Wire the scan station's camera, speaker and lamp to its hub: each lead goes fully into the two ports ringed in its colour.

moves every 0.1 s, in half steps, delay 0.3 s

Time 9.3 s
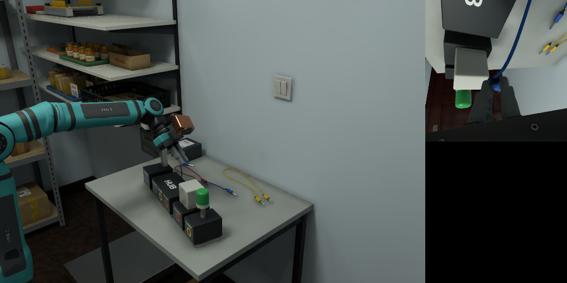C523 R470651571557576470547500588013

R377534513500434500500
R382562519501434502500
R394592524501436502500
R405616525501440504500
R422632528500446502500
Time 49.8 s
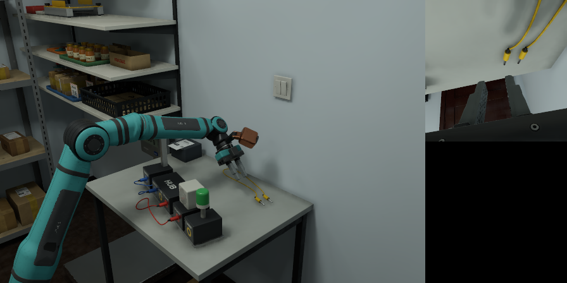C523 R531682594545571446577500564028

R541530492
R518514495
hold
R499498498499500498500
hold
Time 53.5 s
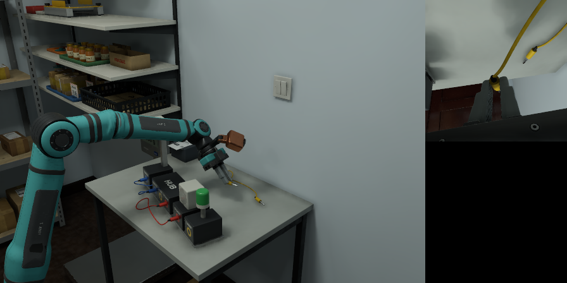C523 R511678581553575461559500580012

R357470469500454500500
R356476470500454502500
R355480470500454500500
R355486470500454500500
R354492471500452500500
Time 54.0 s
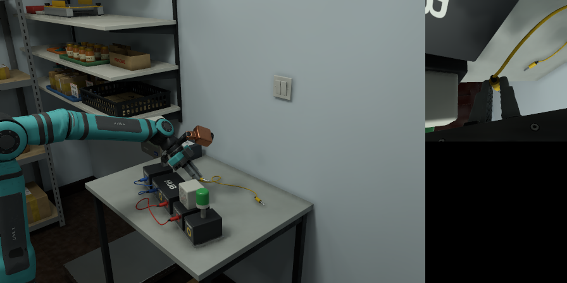C523 R483672576563575480531500595012

R355502471500452500500
R358514475502450501500
R366528478502448501500
R384546485501448503500
R402564492500448503500
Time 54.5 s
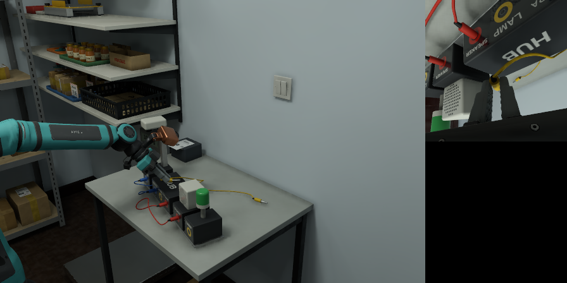C523 R454670570567574501498501600012

R431584504499450504500
R458592511499454504500
R489582518500466503500
R510562520500478503500
R515536514
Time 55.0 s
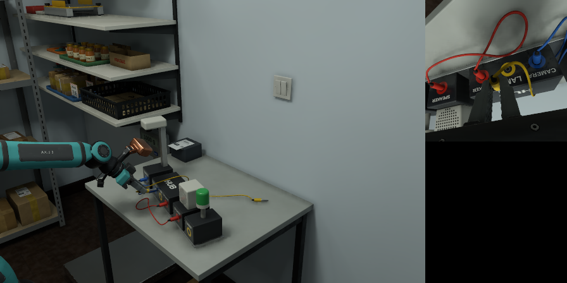C523 R433682568562575524463501593012

R510518508
hold
hold
hold
hold
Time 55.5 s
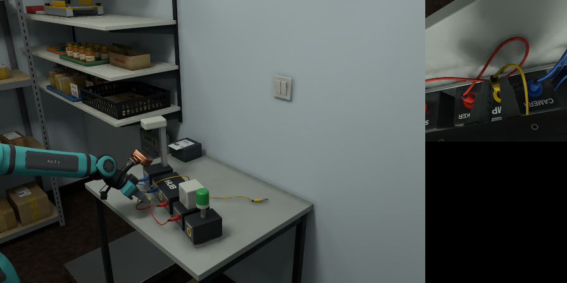C523 R434692571557576531452501587012

R504496502
R508496505
R511496507
R513498506
R514498508
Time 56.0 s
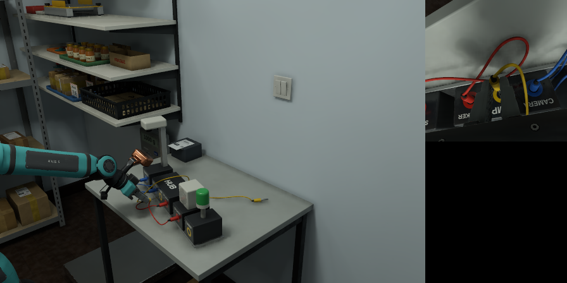C523 R434692571557576531452501587012

R517496508
R522496512
R526496514
R529500515
R531500516
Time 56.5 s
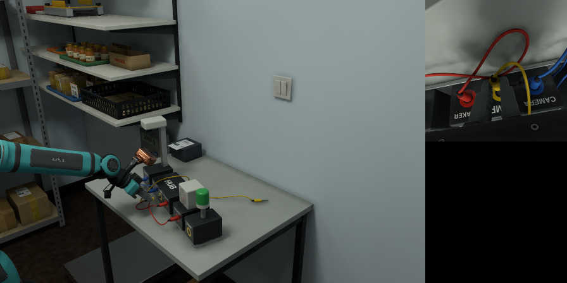C523 R438692573557576531452501588012

R531500516
R530500517
R526500514
hold
hold
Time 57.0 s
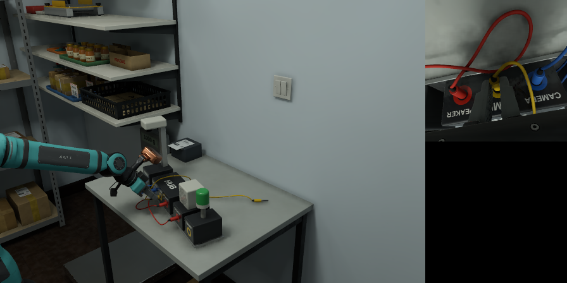C523 R443692576556577531452501587012

hold
hold
hold
R507498503
R500498500504498495518
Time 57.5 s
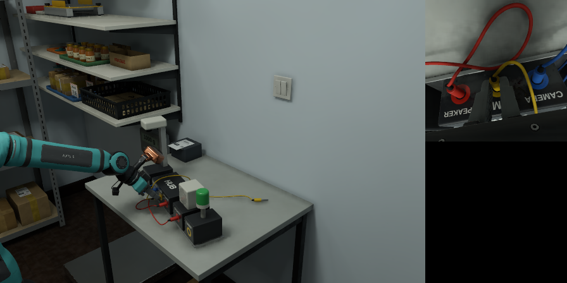C523 R444692577556578530452501588012

hold
hold
R495496496502500499500
R495492496
R491470494
R490442492502502499500
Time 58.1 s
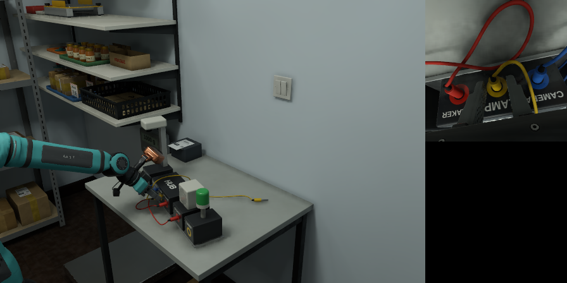C523 R444692577557576531451500587030

R503414493502508496497
R527400497504514495500
R566410510503520493500
R601430522503526493500
R627458531503528493500
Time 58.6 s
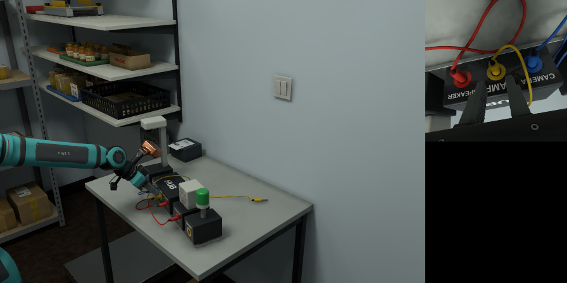C523 R443685576557576531453500588028

R639476536502528493500
R643490533502526493500
R644498531502526493500
R645506529500526494500
R644514529500526494500
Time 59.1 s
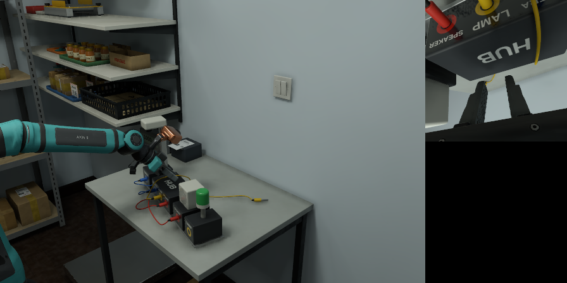C523 R465672581565573521469500595027

R644520525500526494500
R643524522501526493500
R643528518501524493500
R642532515500524493500
R640538514500524493500
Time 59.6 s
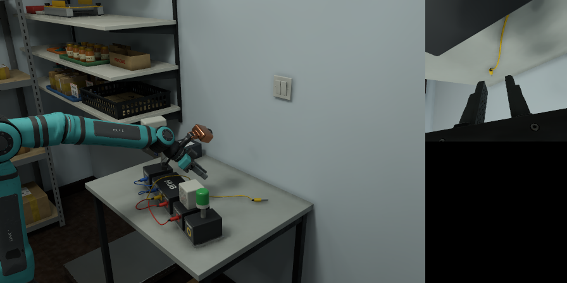C523 R494674587570571509487500599027

R638540511500524493500
R635546507500524493500
R629550506500522493500
R607550504498516495500
R580546501500512496500
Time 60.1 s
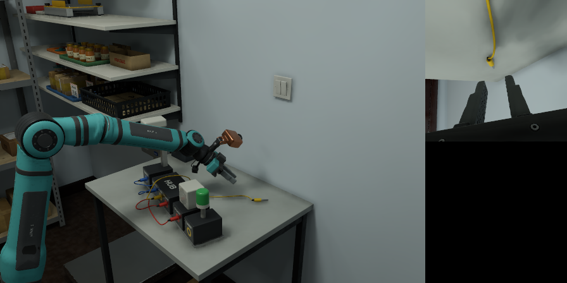C523 R523682590573568497504500600027

R546528498
R521514499
hold
hold
hold
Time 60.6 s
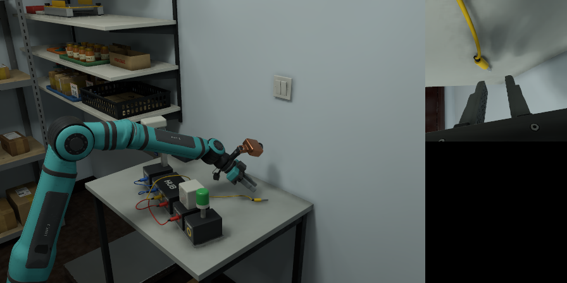C523 R542691591574566490514500599027

hold
R491502491500492500500
R486508483498484499500
R486518474498478499500
R489530472498478499500
R500534479500484500500
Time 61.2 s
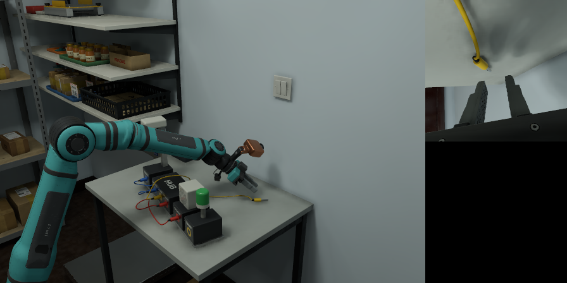C523 R542692590575566490513500599027

R507534488500490500500
R512530496
R511522497
R507512500
hold
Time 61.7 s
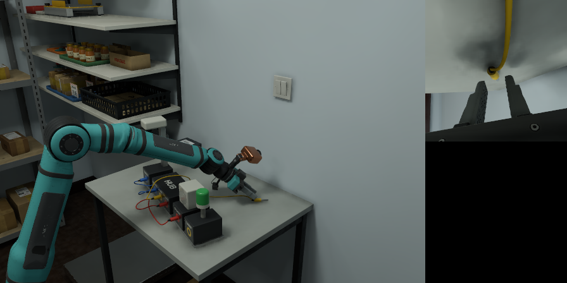C523 R541698586575566499501500600027

hold
R498496499500500500473
R498496499
hold
hold
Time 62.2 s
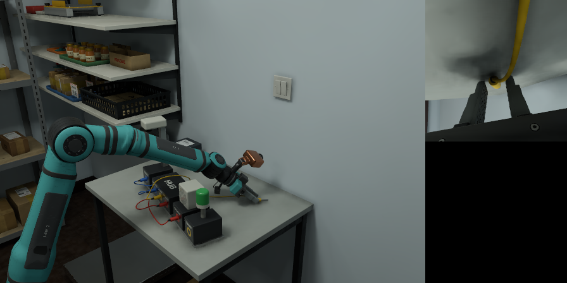C523 R543701586575566500500500600027

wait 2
R489472502500498500500
R478444505500494500500
R454414506500486500500
R428396504502480501500
R406392500501474503500
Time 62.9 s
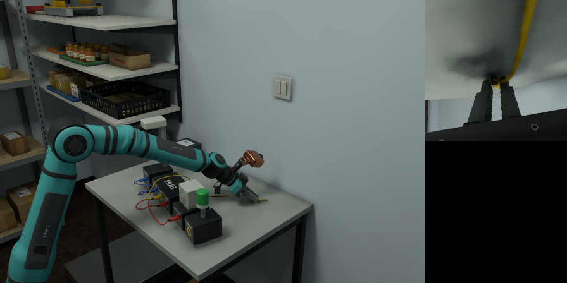C523 R543701586575566500500501600013

R392394496500470503500
R382402492500468503500
R377410488500468503500
R372416486500470503500
R369422481500470503500
